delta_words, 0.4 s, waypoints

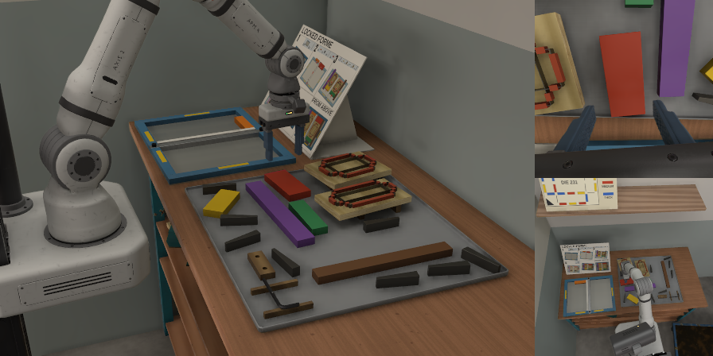R 35 602 1401, 0 100 0, -90 0 -44, 68. Base. Camera 692, 0 43 90, 100 1 0

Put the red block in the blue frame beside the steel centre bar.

R right 7 down 17 near 24 tipaway 0
